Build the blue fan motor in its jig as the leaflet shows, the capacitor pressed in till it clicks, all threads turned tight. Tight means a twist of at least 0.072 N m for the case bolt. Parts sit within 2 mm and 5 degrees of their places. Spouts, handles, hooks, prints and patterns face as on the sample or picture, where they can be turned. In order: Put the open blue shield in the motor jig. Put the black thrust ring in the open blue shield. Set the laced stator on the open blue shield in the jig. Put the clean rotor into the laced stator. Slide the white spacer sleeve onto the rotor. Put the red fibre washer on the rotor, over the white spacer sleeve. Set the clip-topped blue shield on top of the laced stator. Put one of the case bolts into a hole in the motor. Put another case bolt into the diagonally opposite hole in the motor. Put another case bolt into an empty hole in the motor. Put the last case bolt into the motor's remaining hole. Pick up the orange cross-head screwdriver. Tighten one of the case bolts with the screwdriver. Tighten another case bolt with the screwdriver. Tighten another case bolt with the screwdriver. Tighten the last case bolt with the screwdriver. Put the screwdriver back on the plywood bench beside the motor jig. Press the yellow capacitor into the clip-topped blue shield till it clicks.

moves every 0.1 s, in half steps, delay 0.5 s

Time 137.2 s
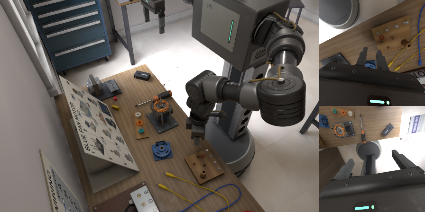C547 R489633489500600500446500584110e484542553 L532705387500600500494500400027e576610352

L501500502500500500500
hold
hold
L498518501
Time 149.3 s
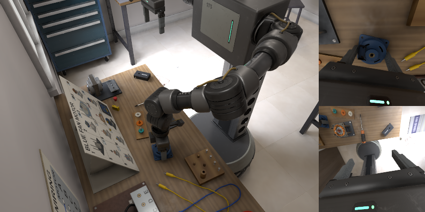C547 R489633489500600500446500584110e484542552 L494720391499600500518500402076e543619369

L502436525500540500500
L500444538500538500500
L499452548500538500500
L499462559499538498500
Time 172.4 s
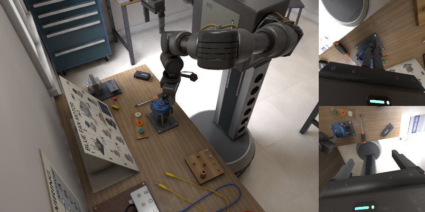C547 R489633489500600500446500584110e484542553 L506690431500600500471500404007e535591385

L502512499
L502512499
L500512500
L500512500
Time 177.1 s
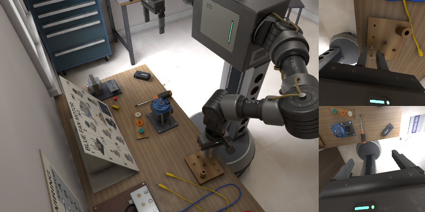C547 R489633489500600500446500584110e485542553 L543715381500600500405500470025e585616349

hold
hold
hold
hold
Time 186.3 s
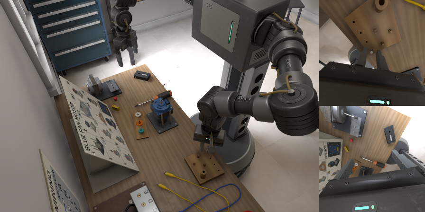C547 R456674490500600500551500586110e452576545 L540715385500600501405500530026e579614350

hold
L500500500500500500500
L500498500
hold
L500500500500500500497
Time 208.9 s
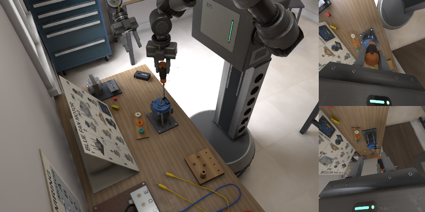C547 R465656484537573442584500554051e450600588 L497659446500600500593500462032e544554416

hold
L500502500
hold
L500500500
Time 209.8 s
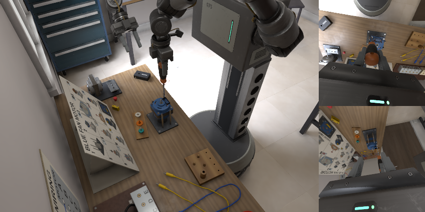C547 R465656484537573442584500554051e450600588 L497659446500600500540500408032e545552420

L500500500500392500500
L500500500500392500500
L500498500500390500500e496512482
L502498499500390500500
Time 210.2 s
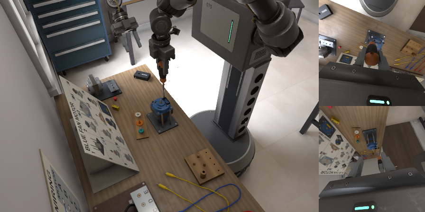C547 R465656484537573442584500554051e450600588 L497658446500600500571500430032e545553417

L502500499500390500500
L500500500500390500500e494512483
L500498500500392500500
L500498500500390500500
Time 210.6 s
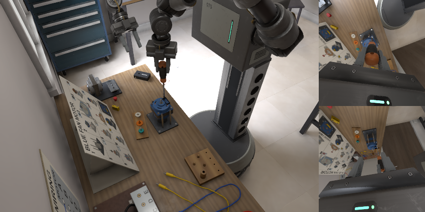C547 R465656484537573442584500554051e450600588 L497658446500600500600500500032e544555413

L502500499500390500500e495514484
L502500499500390500500
L503500501500390500500
L500500500500392500500e493512488
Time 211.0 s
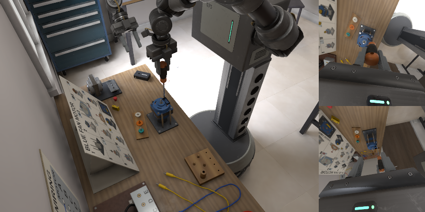C547 R465656484537573442584500554051e450600588 L497658445500600500571500571032e542558410

L500498500500390500500
L501498502500388500500
L501500502500390500500
L502500499499392498500e493514493
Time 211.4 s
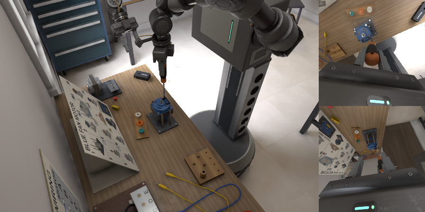C547 R465656484537573442584500554051e450600588 L498658445500600500500500600032e541561406

L502500499499392498500
L501498502500390500500
L501500502500390500500e495514492
L500498500500390500500
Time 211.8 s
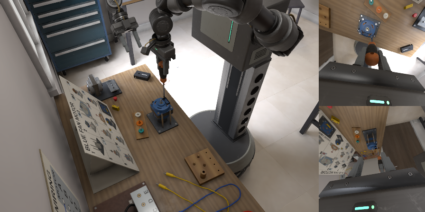C547 R465656484537573442584500554051e450599588 L498658446500600500429500571032e539564404

L500500500500396500500
L500502500500406500500
L500504500500438500500e494508499
L501504502500490500500
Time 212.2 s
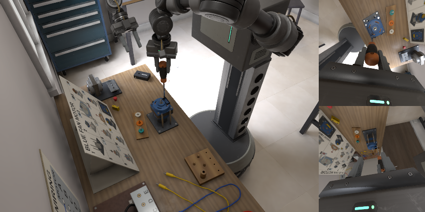C547 R465656484537573442584500554051e450600588 L498658446500600500400500501032e538567402

L501504502500542500500
L501504502500582500500
L502502499500604500500e507486507
L502502499502610499500
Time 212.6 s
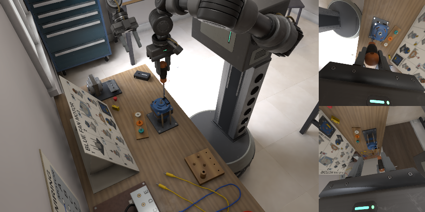C547 R465656484537573442584500554051e450600588 L498659446500600500419500441032e537570400

L502502499502612499500
L500502500500614500500e506484510
L500502500500612500500
L500502500500612500500
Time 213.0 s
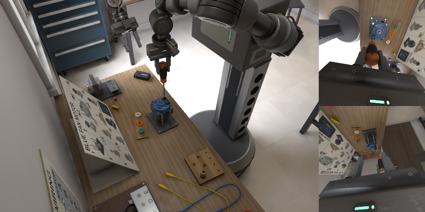C547 R465656484537573442584500554051e450600588 L498659446500600500401500485032e537568402

L500502500500612500500e507484512
L500502500500612500500
L500502500500612500500
L500502500500610500500e507484515
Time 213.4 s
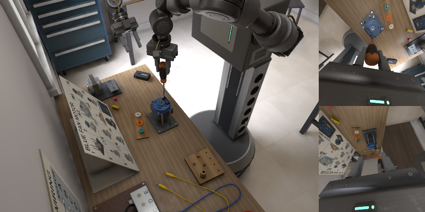C547 R465656484537573442584500554051e450600588 L498659445500600500420500560032e539565404

L499502498500612500500
L499502498500612500500
L500502500500612500500e505486516
L500502500500610500500
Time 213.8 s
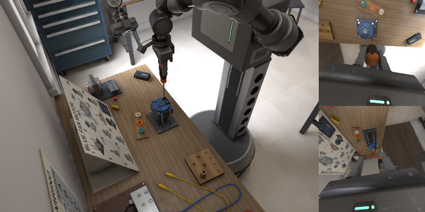C547 R465656484537573442584500554051e450600588 L498659446500600500487500599032e540562406

L500502500500612500500
L500502500500610500500e506486517
L500502500500610500500
L500502500500612500500
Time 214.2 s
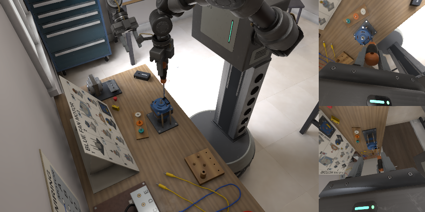C547 R465656484537573442584500554051e450600588 L498659445500600500562500578032e542559409

L498502501500612500500e506488520
L498502501500612500500
L500502500500612500500
L500502500500612500500e506488520
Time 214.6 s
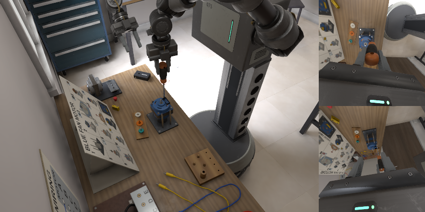C547 R465656484537573442584500554051e450600588 L497659445500600500599500511032e543556413

L500502500500586500500
L500502500500546500500
hold
L500502500
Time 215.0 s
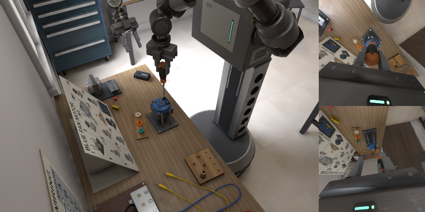C547 R465656484537573442584500554051e450600588 L497659446500600500577500436032e544554416

hold
hold
L500498500
L500494500500494500500
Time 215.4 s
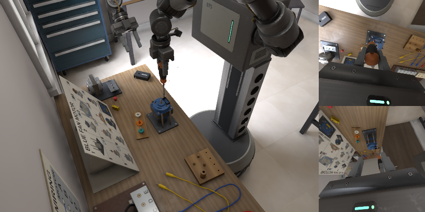C547 R465656484537573442584500554051e450600588 L497659446500600500546500411032e545552419

L500492500500458500500
L500494500500416500500
L502498499501394502500e496508482
L501500497501390502500
L500500500500390500500
L500500500500392500500
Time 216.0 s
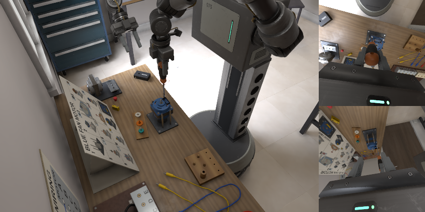C547 R465656484537573442584500554051e450600588 L497658446500600500555500417032e545552418

L500498500500390500500e496512486
L502498499500390500500
L502500499500390500500
L502500499500390500500
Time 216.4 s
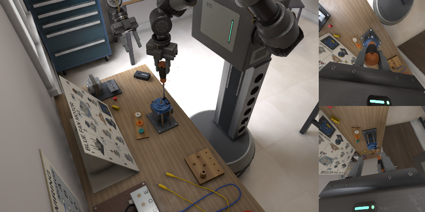C547 R465656484537573442584500554051e450599588 L497658445500600500598500478032e544555414

L502500499500392500500e494512487
L500498500500390500500
L500498500500390500500
L501500502500390500500
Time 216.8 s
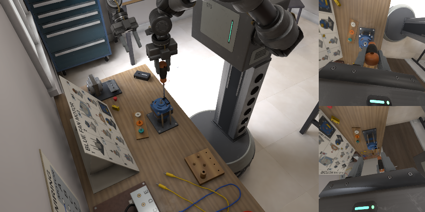C547 R465656484537573442584500554051e450600588 L497658445500600500584500554032e543557410

L502500499500390500500e494512490
L502500499500390500500
L501498502500390500500
L501498502500390500500
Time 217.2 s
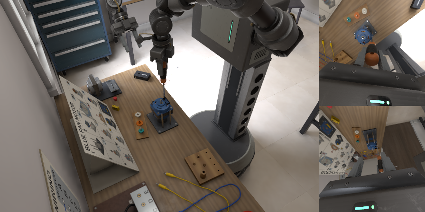C547 R465656484537573442584500554051e450600588 L497658445500600500522500597032e541561407

L501500502500390500500e493512493
L500500500500390500500
L501500502500390500500
L500498500500390500500
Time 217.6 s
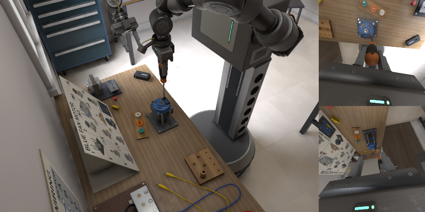C547 R465656484537573442584500554051e450600588 L498658445500600500447500585032e540564404

L500498500500390500500e496512493
L502500499502392499500
L501500502502402499500
L501502502500420500500
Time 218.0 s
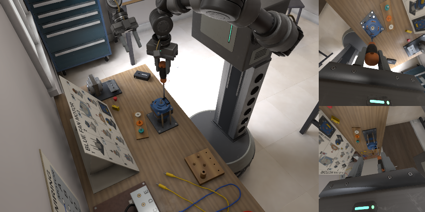C547 R465656484537573442584500554051e450599588 L498658446500600500403500522032e538567402

L501504502500464500500
L500506500500516500500e500496504
L500504500500564500500
L500504500500596500500
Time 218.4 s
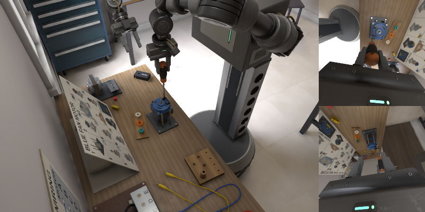C547 R465656484537573442584500554051e450600588 L498658446500600500414500450032e537570400

L502502499500610500500
L502502499502612499500e508484509
L502502499500614500500
L500502500500614500500
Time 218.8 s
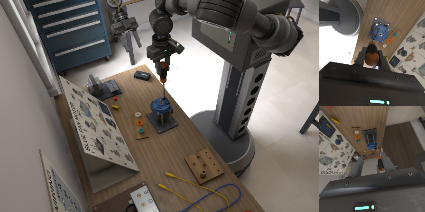C547 R465656484537573442584500554051e450600588 L498659446500600500413500452032e537570401

L500502500500612500500
L500502500500614500500e506484513
L500502500500614500500
L500502500500612500500
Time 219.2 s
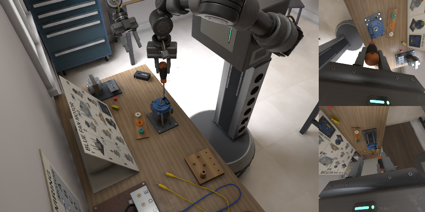C547 R465656484537573442584500554051e450600588 L498659445500600500404500529032e538567403

L500502500500614500500e507484515
L499502498502612499500
L499502498500614500500
L500502500500614500500e505486516
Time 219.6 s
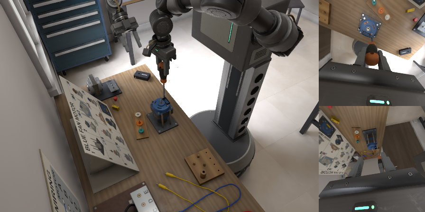C547 R465656484537573442584500554051e450600588 L498659445500600500454500589032e539564405

L500502500500612500500
L500502500500612500500
L500502500500612500500e507486519
L500502500500614500500
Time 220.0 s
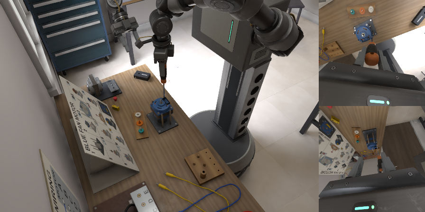C547 R465656484537573442584500554051e450600588 L498659445500600500533500594032e541561407

L500502500500614500500
L498502501500612500500e506486520
L498502501500612500500
L500502500500614500500
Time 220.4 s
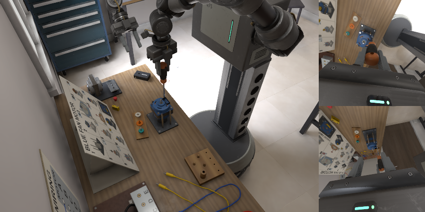C547 R465656484537573442584500554051e450600588 L498659445500600500591500542032e542558411

L500502500500614500500
L500502500500606500500e506488520
L500502500500568500500
hold
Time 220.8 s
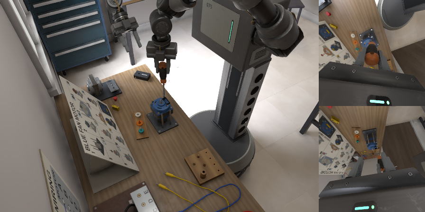C547 R465656484537573442584500554051e450600588 L497659446500600500593500463032e544555415

hold
L500502500500500500500
hold
hold
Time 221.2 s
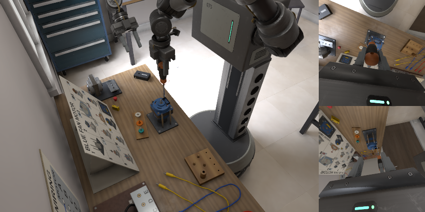C547 R465656484537573442584500554051e450600588 L497659446500600500549500413032e545552418

L500498500500500500500
L500494500500494500500
L500492500500458500500
L500494500500416500500
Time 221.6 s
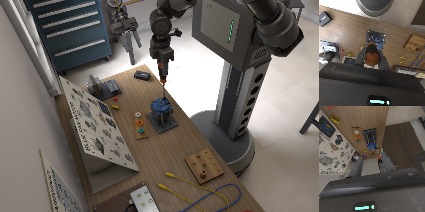C547 R465656484537573442584500554051e450600588 L497659446500600500546500411032e545552419

L502498499500394500500e494510480
L501500497501390502500
L499500498501390502500
L500500500500390500500e495512484
L500498500500390500500
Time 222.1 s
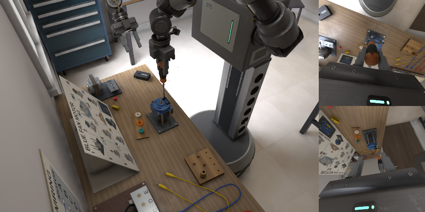C547 R465656484537573442584500554051e450600588 L497658446500600500570500428032e545553417

L500498500500390500500
L502500499500390500500
L502500499500390500500e494512487
L502500499500390500500
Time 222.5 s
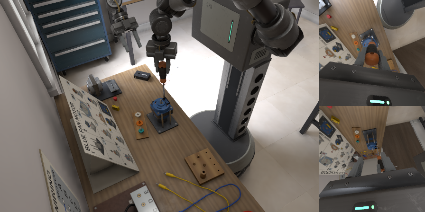C547 R465656484537573442584500554051e450600588 L497659445500600500600500498032e543556413

L501498502500390500500
L501498502500390500500
L500500500500390500500e495512489
L502500499500390500500
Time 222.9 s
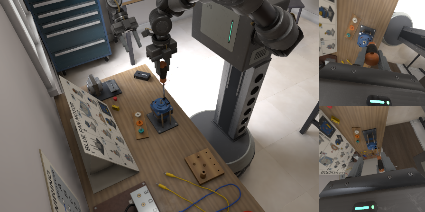C547 R465656484537573442584500554051e450600588 L497659445500600500572500569032e542559409

L503500501500390500500
L503498501500390500500
L500498500500390500500e492512491
L500500500500390500500
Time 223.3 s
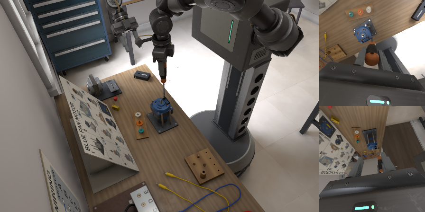C547 R465656484537573442584500554051e450600588 L497658445500600500503500600032e541562406

L501500502500390500500
L501500502500390500500e493514493
L500498500500392500500
L500498500500392500500
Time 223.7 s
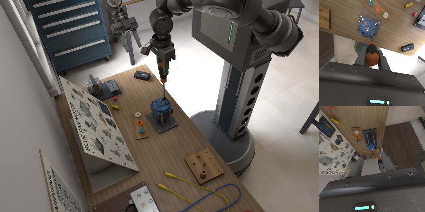C547 R465656484537573442584500554051e450600588 L498658445500600500431500572032e539565403

L501500502502390499500e493516493
L501502502502398499500
L500502500500418500500
L500504500500464500500
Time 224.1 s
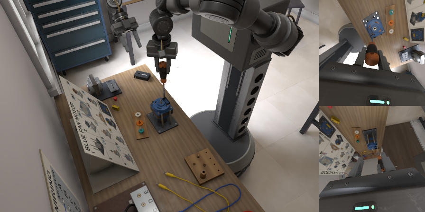C547 R465656484537573442584500554051e450600588 L498658446500600500400500503032e538568402

L500504500500516500500
L501504502500564500500
L502504499500598500500e507486507
L502502499500612500500
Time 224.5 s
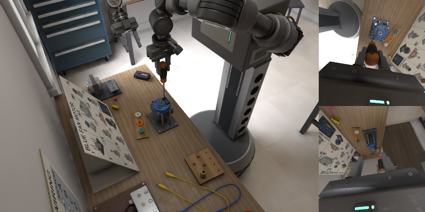C547 R465656484537573442584500554051e450600588 L498659446500600500422500438032e536571400

L502502499500614500500
L500502500500614500500e506484510
L500502500500614500500
L500502500500614500500
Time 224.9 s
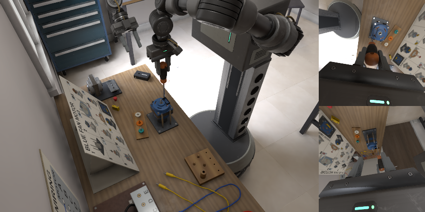C547 R465656484537573442584500554051e450600588 L498659446500600500405500469032e537570401

L500502500500614500500e507484512
L499502498500614500500
L500502500500614500500
L500502500500614500500e507484515
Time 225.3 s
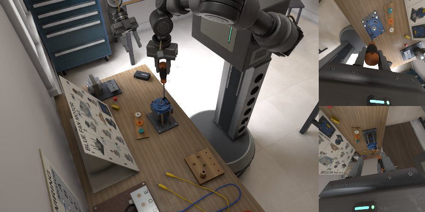C547 R465656484537573442584500554051e450600588 L498659445500600500412500547032e538566403

L500502500500614500500
L500502500500614500500
L500502500500612500500e505486516
L499502498500612500500
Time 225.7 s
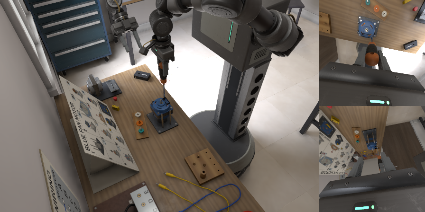C547 R465656484537573442584500554051e450600588 L498659445500600500473500596032e540563405

L500502500500614500500
L500502500500612500500e504486518
L498502501500612500500
L498502501500614500500
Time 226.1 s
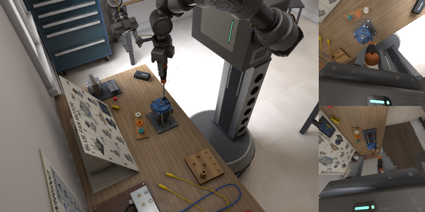C547 R465656484537573442584500554051e450600588 L498659445500600500551500586032e541560408

L500502500500614500500e506486520
L500502500500614500500
L500502500500612500500
L501502502500614500500
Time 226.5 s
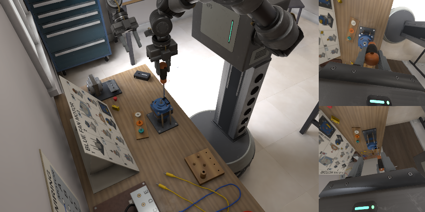C547 R465656484537573442584500554051e450600588 L497659445500600500597500523032e542557412

L500502500500606500500e506488520
L500502500500570500500
hold
hold
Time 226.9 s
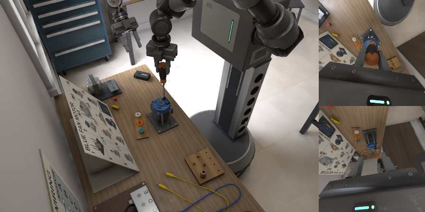C547 R465656484537573442584500554051e450600588 L497659446500600500584500445032e544554415

L500502500
hold
L500500500500500500500
L500494500500502500500
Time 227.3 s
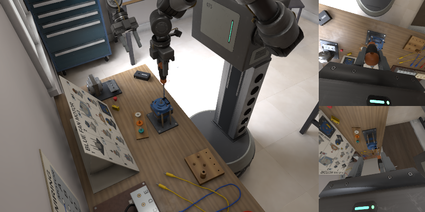C547 R465656484537573442584500554051e450600588 L497659446500600500546500411032e544553418

L500492500500478500500
L500494500500436500500
L500498500500404500500
L500500500500390500500e496510482
L500498500501388502500
L502498499501390502500
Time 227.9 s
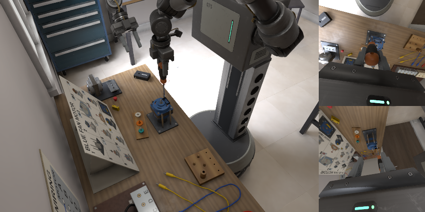C547 R465656484537573442584500554051e450600588 L497659446500600500546500411032e545552418

L502498499500390500500
L502500499500392500500e493512488
L499500498500390500500
L500500500500390500500
